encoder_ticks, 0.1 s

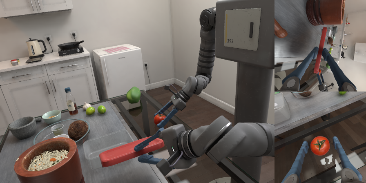R joints -5 18 -39 124 0 -101 -89, 442 -167 6, 70 -24 -67, -33 -95 0, 94. L joints 32 27 -10 80 -125 84 -2, 679 203 156, 45 -75 -48, 5 -51 86, 15. Camera 831 674 546, -30 -88 -37, -92 37 -13
1988,2248,1599,3456,2044,897,1031,94,2416,2352,1935,2960,621,3005,2030,15

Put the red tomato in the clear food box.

1988,2248,1599,3456,2044,897,1031,54,2416,2352,1935,2960,622,3005,2030,8
